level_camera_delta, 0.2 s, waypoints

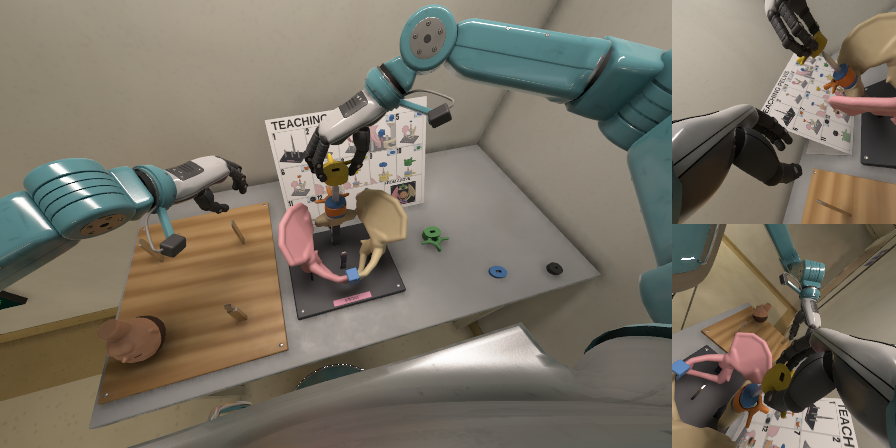R 1 307 333, -11 99 -1, -96 -11 -26, 40, tips 15 18 124, 24 73 125, 6 74 125. L -207 358 315, 2 95 32, -50 29 -82, 32, tips 15 -23 125, 23 -70 126, 7 -70 125. Base. Head -15 55. Camera 578, 0 82 57, 100 0 0

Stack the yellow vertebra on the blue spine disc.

R500519500500500500485t501514498i500494499m500493498 L500500500500500500499t500500500i500500500m500499500 B500500500
